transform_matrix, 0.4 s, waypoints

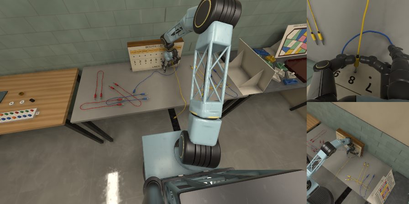R 827 -111 80, 7 -30 -95, -11 95 -31, 7, tips 0 -18 157, 30 94 177, 0 13 159, -30 95 176. Base. Camera 8 193 781, 52 -8 -85, -14 -99 0
matrix: -0.992 -0.106 0.073 0.827 -0.123 0.946 -0.299 -0.111 -0.037 -0.306 -0.951 0.080; gripper: 0.007; thumb: 0.000 -0.018 0.157; index: 0.030 0.094 0.177; middle: 0.000 0.013 0.159; ring: -0.030 0.095 0.176
base: 0.000 0.000 0.000

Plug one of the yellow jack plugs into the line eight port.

matrix: -0.991 -0.113 0.078 0.835 -0.132 0.946 -0.297 -0.111 -0.040 -0.305 -0.952 0.078; gripper: 0.000; thumb: 0.000 -0.007 0.151; index: 0.030 0.095 0.176; middle: 0.000 -0.006 0.148
